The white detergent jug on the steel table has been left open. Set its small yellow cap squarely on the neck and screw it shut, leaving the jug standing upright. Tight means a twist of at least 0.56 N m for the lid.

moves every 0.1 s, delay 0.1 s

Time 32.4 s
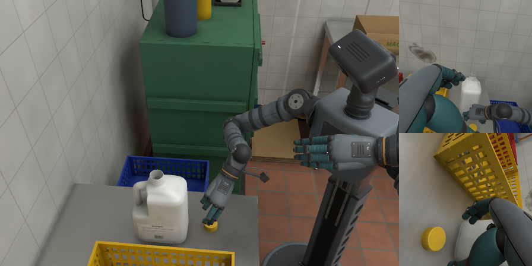C541 R509746441461591512469500405072t515503624i524590625m506591625r490540566l478539560e533723521 L572650414465566566594526524096t515512623i521394624m504394625r487393622l472396602e631686369

hold
R502506501t500505500i500496500m500496500
R502513502t500506500m500495500
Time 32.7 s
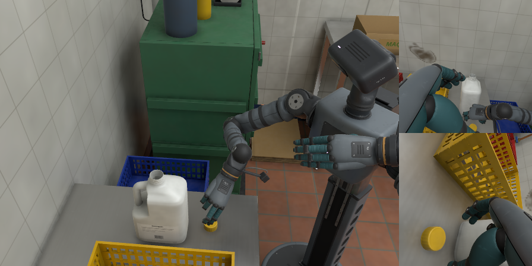C541 R509746441461591512469500405072t515503624i524590625m506591625r490540566l478539560e533723521 L572650414465566566594526524096t515512623i521394624m504394625r487393622l472396602e631686369

R502519502i500496500
R502522502t500503500i500499500
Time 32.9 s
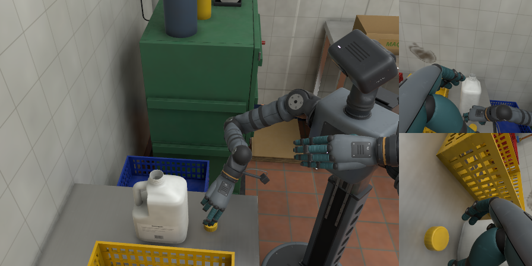C541 R510750441461591513469500405064t515507624i523587625m506587625r490540566l478539560e534724522 L572650414465566566594526524096t515512623i521394624m504394625r487393622l472396602e631686369

R502521501t500510500i500495500m500496500r500500498l501500498
R501519501t500502500i500499500m500499500r500499500l501500500
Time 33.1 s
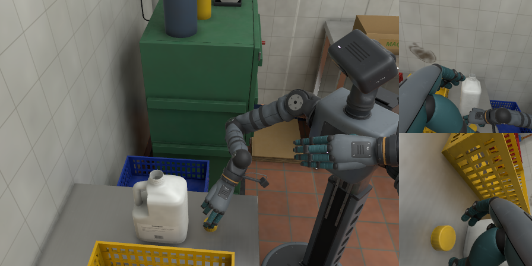C541 R510755441462591513469500405062t515509624i523586625m506586625r490540566l478539560e536726524 L572650414465566566594526524096t515512623i521394624m504394625r487393622l472396602e631686369

R501517500t500499500i500499500r500500501
R501514500t500501500i500498500m500497500r500500501l500500501
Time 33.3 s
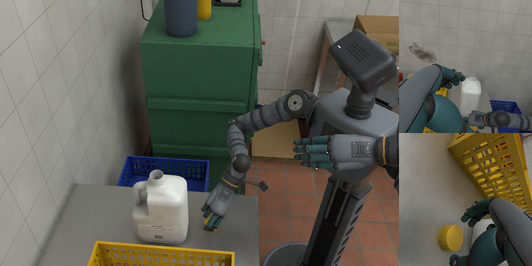C541 R510759441461591513469500405056t515513624i523584626m506584625r490540565l479539559e537727524 L572650414465566566594526524096t515512623i521394624m504394625r487393622l472396602e631686369

R502511501t500508500i500492500m500491500
R501507501t500512500i500488500m500488500
